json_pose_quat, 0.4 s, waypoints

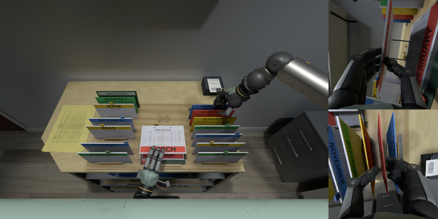R 559 -271 177, 11 29 -95, 99 -4 11, 17, tips 0 -18 145, 23 16 146, 0 16 146, -23 17 146. L 372 28 109, 94 -30 17, 17 -3 -98, 0, tips 0 8 144, 23 -8 146, 0 -7 146, -23 -6 146. Base. Head 0 55. Camera 126 -1 793, 57 0 -82, 0 -100 0
{"right": {"position": [0.559, -0.271, 0.177], "rotation": [0.065, -0.705, -0.692, -0.144], "gripper": 0.017, "thumb": [0.000, -0.018, 0.145], "index": [0.023, 0.016, 0.146], "middle": [0.000, 0.016, 0.146], "ring": [-0.023, 0.017, 0.146]}, "left": {"position": [0.372, 0.028, 0.109], "rotation": [0.458, -0.374, 0.524, -0.613], "gripper": 0.000, "thumb": [0.000, 0.008, 0.144], "index": [0.023, -0.008, 0.146], "middle": [0.000, -0.007, 0.146], "ring": [-0.023, -0.006, 0.146]}, "base": [0.000, 0.000, 0.000], "head": [0.001, 0.959]}

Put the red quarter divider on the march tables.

{"right": {"middle": [0.000, 0.017, 0.146], "ring": [-0.023, 0.017, 0.147]}, "left": {"position": [0.372, 0.028, 0.098], "rotation": [0.458, -0.374, 0.523, -0.614], "thumb": [0.000, -0.020, 0.125], "index": [0.023, 0.011, 0.136], "middle": [0.000, 0.009, 0.139], "ring": [-0.023, 0.011, 0.137]}}
